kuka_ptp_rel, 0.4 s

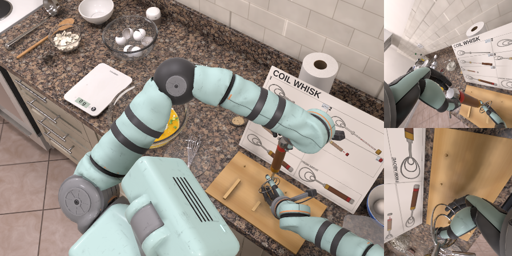R joints 66 45 -91 110 38 -38 -116, 452 5 83, 56 82 -11, -6 -10 -99, 41, tips 15 14 105, 19 72 106, 4 64 107. L joints 133 22 -108 84 145 -110 166, 447 -7 333, 0 0 -100, -57 -82 0, 34, tips 13 -16 104, 18 -63 105, 3 -62 105. Torso joints 371. Base. Camera -136 -193 1197, 45 37 -81, 61 -79 -2

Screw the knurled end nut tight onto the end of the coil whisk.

R: PTP_REL {A1 0.04, A2 -0.10, A3 -0.01, A4 -0.06, A5 0.06, A6 -0.07, A7 0.02}
R: GRIP(26.6)
L: PTP_REL {A1 0.08, A2 -0.48, A3 0.03, A4 -0.37, A5 0.25, A6 -0.01, A7 0.09}
L: GRIP(20.7)
L: SET_thumb({thumb_x -0.1, thumb_y -6.1, thumb_z 0.0})
L: SET_index({index_x 0.0, index_y 7.6, index_z 0.1})
L: SET_middle({middle_x 0.0, middle_y 7.2, middle_z 0.1})
